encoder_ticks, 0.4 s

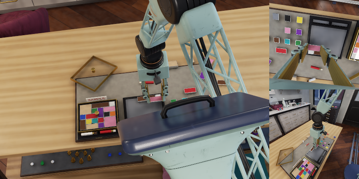R joints -20 44 110 -2 26 22, 719 240 874, 0 -2 -100, 0 100 -2, 51. Torso joints 155. Base. Camera -291 300 2301, 60 1 -80, -9 -99 -8
1825,2552,3300,2024,2342,2294,51,155,0,0,2048

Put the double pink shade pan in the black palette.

1826,2558,3300,2046,2338,2273,47,155,0,0,2048
